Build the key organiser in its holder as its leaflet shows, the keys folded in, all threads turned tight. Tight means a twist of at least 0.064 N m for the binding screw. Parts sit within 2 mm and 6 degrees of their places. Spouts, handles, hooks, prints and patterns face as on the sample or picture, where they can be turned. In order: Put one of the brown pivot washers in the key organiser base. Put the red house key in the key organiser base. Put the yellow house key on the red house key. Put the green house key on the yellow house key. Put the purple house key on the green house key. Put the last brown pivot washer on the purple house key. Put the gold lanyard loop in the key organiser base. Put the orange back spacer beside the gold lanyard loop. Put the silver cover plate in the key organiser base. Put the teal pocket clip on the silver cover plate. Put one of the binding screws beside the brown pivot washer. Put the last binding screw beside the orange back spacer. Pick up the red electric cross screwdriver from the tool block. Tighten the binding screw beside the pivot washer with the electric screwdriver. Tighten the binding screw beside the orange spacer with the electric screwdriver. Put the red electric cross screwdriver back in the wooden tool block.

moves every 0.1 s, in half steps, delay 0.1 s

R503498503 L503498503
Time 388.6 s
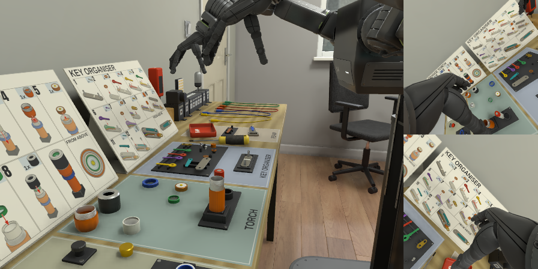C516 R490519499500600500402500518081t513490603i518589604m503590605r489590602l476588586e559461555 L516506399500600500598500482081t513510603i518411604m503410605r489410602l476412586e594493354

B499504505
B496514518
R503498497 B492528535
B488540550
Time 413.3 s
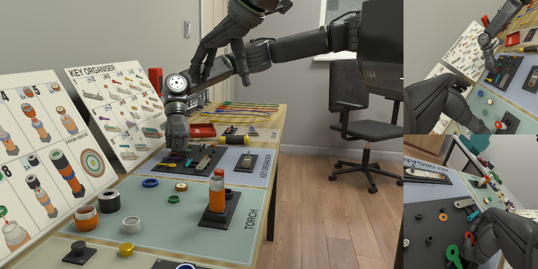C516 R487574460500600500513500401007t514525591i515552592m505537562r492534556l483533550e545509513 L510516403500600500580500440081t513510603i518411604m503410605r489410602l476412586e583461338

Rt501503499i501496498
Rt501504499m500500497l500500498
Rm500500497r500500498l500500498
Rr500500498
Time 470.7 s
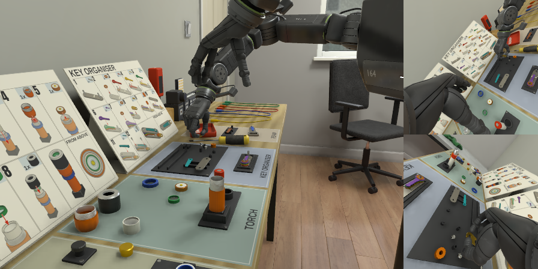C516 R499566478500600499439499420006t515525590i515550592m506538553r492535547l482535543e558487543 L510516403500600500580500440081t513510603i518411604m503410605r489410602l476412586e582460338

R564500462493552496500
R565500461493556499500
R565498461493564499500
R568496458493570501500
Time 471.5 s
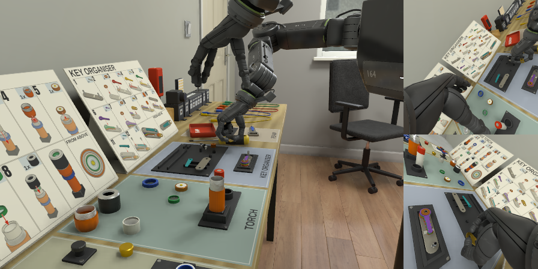C516 R521567465500600491402498478006t515525590i515550592m506538553r491535547l482535543e560495544 L510516403500600500580500440081t513510603i518411604m503410605r489410602l476412586e582461338

R555500468494552500500
R542500475497538500500e465512450
R530500482499526499500e466484455
R521500490499518499500e472470460
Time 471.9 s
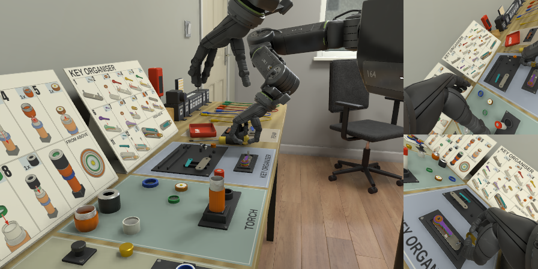C516 R530567459497599488400498508006t515525590i515550592m506538553r491535547l482535543e553500535 L510516403500600500580500440081t513510603i518411604m503410605r489410602l476412586e582461338

Re482470473
R506498500
hold
hold
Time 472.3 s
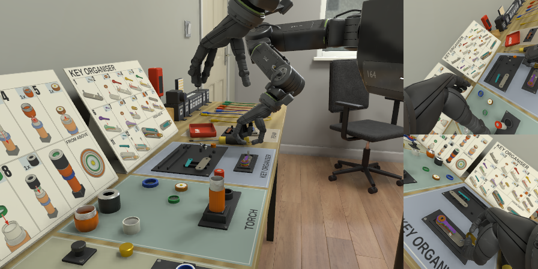C516 R532567459497599488401498513006t515525590i515550592m506538553r491535547l482535543e550496532 L510516403500600500580500440081t513510603i518411604m503410605r489410602l476412586e582461338

hold
hold
R503504494508508497500e476460456 Le497502503
R501506493514516494500e461426415
R500508492520524494500e455414384
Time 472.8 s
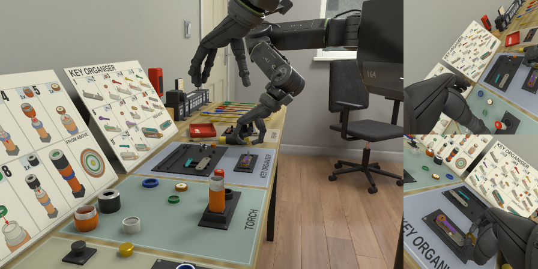C516 R532567458497599489401499514006t515525590i515550592m506538553r491535547l482535543e550495530 L510516403500600500580500440081t513510603i518411604m503410605r489410602l476412586e582461338

R499508493521526496500e463420387
R500510497517520497500e478450412
R501510499e487468442
R501510501e494482466
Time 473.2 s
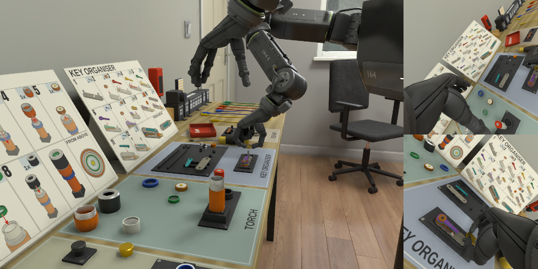C516 R532569458499600500404499527006t515525590i515550592m506538553r491535547l482535543e543482513 L510516403500600500580500440081t513510603i518411604m503410605r489410602l476412586e583460338

R501510501e496484479
R501508501e497490486
R501508501
R501508501
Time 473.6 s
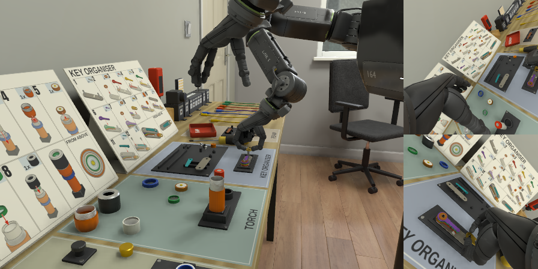C516 R532571458499600501404499527006t515525590i515550592m506538553r491535547l482535543e543480508 L510516403500600500580500440081t513510603i518411604m503410605r489410602l476412586e583461338

R501510501
R501512501
R501512501i501494497r500501500
R501510501
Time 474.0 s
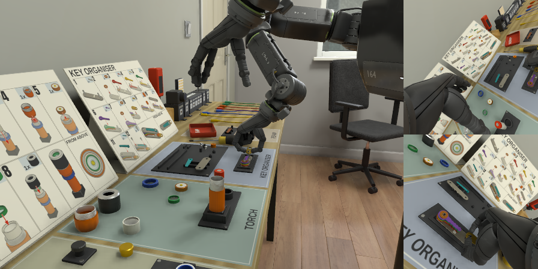C516 R531572458499600501404499528006t514525590i515550591m506538553r491535547l482535543e542481508 L510516403500600500580500440081t513510603i518411604m503410605r489410602l476412586e583460338

R503510500
R503510500
R503510500
R501508501
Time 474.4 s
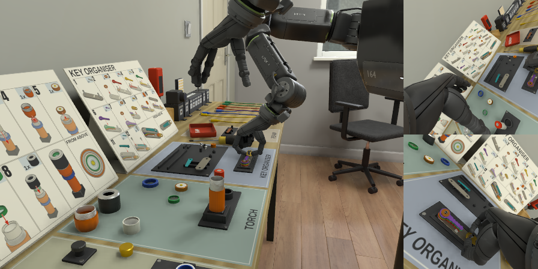C516 R532574458499600501404499527006t514525591i516549591m506538553r491536547l482535543e542482507 L510516403500600500580500440081t513510603i518411604m503410605r489410602l476412586e583460338

hold
hold
hold
hold
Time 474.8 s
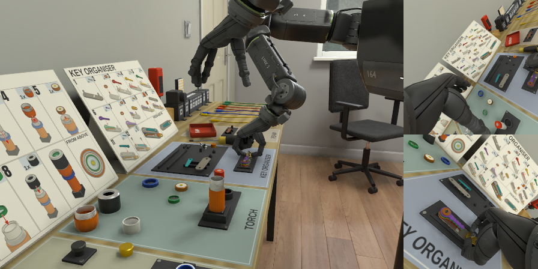C516 R532575458499600501404499527006t514525591i516549591m506538553r491536547l482535543e542483507 L510516403500600500580500440081t513510603i518411604m503410605r489410602l476412586e583460338

hold
R501500501
hold
Rt501506498i501496499
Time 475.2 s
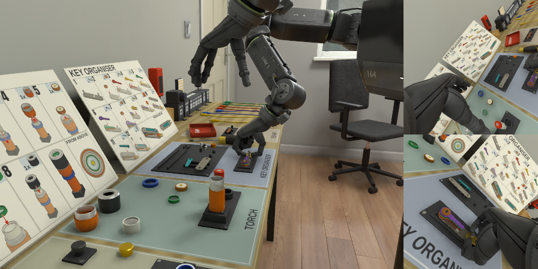C516 R531575458499600501404499527006t514525591i516549591m506538553r491536547l482535543e542483507 L510516403500600500580500440081t513510603i518411604m503410605r489410602l476412586e583460338

hold
hold
Rt500503499i500498499
Rt500499500i500500499
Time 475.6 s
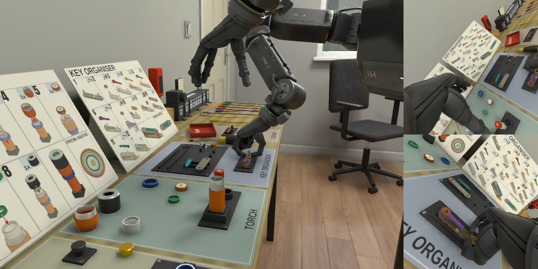C516 R532575458499600501404499527006t514525591i516550591m506538553r491536547l482535543e542483507 L510516403500600500580500440081t513510603i518411604m503410605r489410602l476412586e583460338

Ri500501500
Rt500498500i500502500
R501500501t500497500i500503500
Rt500497500i499504500m500500501r500499501l500499501
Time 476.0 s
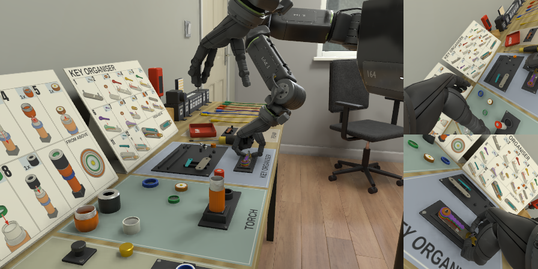C516 R531575458499600501404499527008t514524591i516551591m506538553r491536547l482535543e542483507 L510516403500600500580500440081t513510603i518411604m503410605r489410602l476412586e583460338

Rt500499500i499504500m500499504r500499504
hold
Rm500499505r500499503l500500501
Rr500500502l500500501
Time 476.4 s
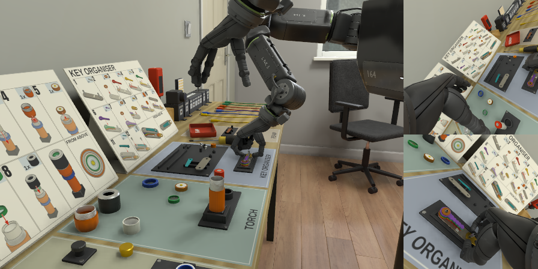C516 R531575458499600501404499527011t514522591i515555591m506537557r491535551l481534544e542483507 L510516403500600500580500440081t513510603i518411604m503410605r489410602l476412586e583460338

hold
Rr500500501l500500501
hold
Rl501500501
R501498501i500501500
R501488501
R501474501l500500501
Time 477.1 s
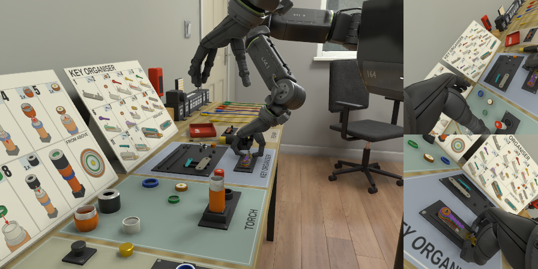C516 R531575458499600501404499527011t514522591i515556591m506536559r491534552l482534546e542483508 L510516403500600500580500440081t513510603i518411604m503410605r489410602l476412586e583460338

R497460506500502500500m500500501r500500501
R489452517500506500500m500500502r500500502l500500501e513462524
R469462540500512500500m500500502l500500501e517466542
R446474565500518500500m500500502l500500501e521474555
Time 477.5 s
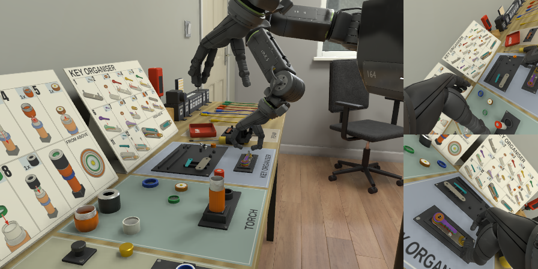C516 R530569459499600501404499529011t514522591i515556591m506536560r492534554l482534547e543479510 L510516403500600500580500440081t513510603i518411604m503410605r489410602l476412586e583461338

R429488585499524499500r500500501l500500501e525484568
R421494596499528499500l500500501e527492569
R421498593499528501500e524496558
R428498586499526501500i499500501
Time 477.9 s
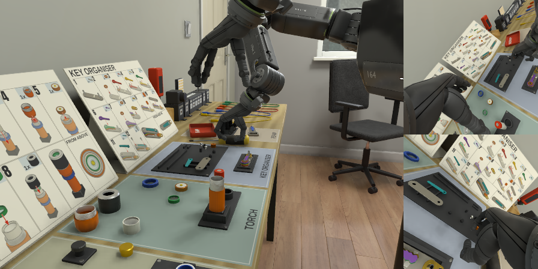C516 R517567474500600500410500543011t514522591i515556591m506536562r492534555l481534548e548476522 L510516403500600500580500440081t513510603i518411604m503410605r489410602l476412586e583461338

R442500569499520501500
R460504551500514500500e511518531
R477510531501508501500e506524523
R490514516e500528511
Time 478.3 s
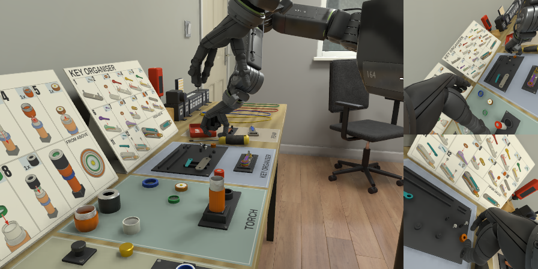C516 R509568484500600500414501552011t514522591i514556592m506536562r492534555l481534548e550478528 L510516403500600500580500440081t513510603i518411604m503410605r489410602l476412586e583461338

R497512506501502501500e497522503
hold
hold
hold
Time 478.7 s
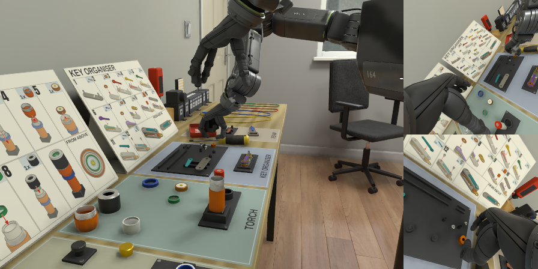C516 R508569484500600500415500552011t514522591i514556592m506536562r492534555l481534548e550480529 L510516403500600500580500440081t513510603i518411604m503410605r489410602l476412586e583461338

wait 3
R501498499
hold
hold
R503506500
R503516500
R503522500
R503522500
